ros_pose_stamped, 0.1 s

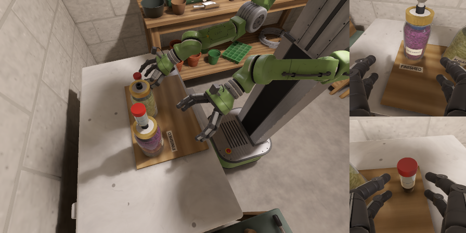R 624 -121 77, 84 -5 -55, -6 -100 0, 61, tips 18 -38 146, 18 39 147, -18 40 147, -18 -39 146. L 510 185 134, 83 14 -54, 17 -99 1, 115, tips 18 65 146, 18 -65 147, -18 -66 147, -18 65 147. Base. Camera 618 427 586, -12 -52 -85, -96 27 -3
right_pose: {position: {x: 0.6236, y: -0.1205, z: 0.0769}, orientation: {x: 0.878, y: -0.028, z: 0.477, w: 0.015}}
right_gripper: {position: 0.0613}
right_thumb: {thumb_x: 0.0182, thumb_y: -0.0380, thumb_z: 0.1463}
right_index: {index_x: 0.0184, index_y: 0.0393, index_z: 0.1468}
right_middle: {middle_x: -0.0184, middle_y: 0.0396, middle_z: 0.1469}
right_ring: {ring_x: -0.0184, ring_y: -0.0389, ring_z: 0.1465}
left_pose: {position: {x: 0.5097, y: 0.1855, z: 0.1342}, orientation: {x: -0.874, y: -0.076, z: -0.478, w: 0.036}}
left_gripper: {position: 0.1149}
left_thumb: {thumb_x: 0.0184, thumb_y: 0.0655, thumb_z: 0.1464}
left_index: {index_x: 0.0184, index_y: -0.0655, index_z: 0.1470}
left_middle: {middle_x: -0.0184, middle_y: -0.0656, middle_z: 0.1468}
left_ring: {ring_x: -0.0184, ring_y: 0.0649, ring_z: 0.1466}
base: {forward: 0.0000, left: 0.0000, turn_left: 0.000}

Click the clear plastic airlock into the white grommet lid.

right_pose: {position: {x: 0.6392, y: -0.1216, z: 0.0713}, orientation: {x: 0.879, y: -0.025, z: 0.476, w: 0.014}}
right_gripper: {position: 0.0552}
right_thumb: {thumb_x: 0.0182, thumb_y: -0.0332, thumb_z: 0.1458}
right_index: {index_x: 0.0184, index_y: 0.0310, index_z: 0.1458}
right_middle: {middle_x: -0.0184, middle_y: 0.0313, middle_z: 0.1459}
right_ring: {ring_x: -0.0184, ring_y: -0.0306, ring_z: 0.1455}
left_pose: {position: {x: 0.5102, y: 0.1855, z: 0.1339}, orientation: {x: -0.875, y: -0.076, z: -0.478, w: 0.036}}
left_thumb: {thumb_x: 0.0184, thumb_y: 0.0654, thumb_z: 0.1464}
left_index: {index_x: 0.0184, index_y: -0.0655, index_z: 0.1469}
left_middle: {middle_x: -0.0184, middle_y: -0.0662, middle_z: 0.1467}
left_ring: {ring_x: -0.0184, ring_y: 0.0652, ring_z: 0.1465}
base: {forward: 0.0000, left: -0.0002, turn_left: 0.000}
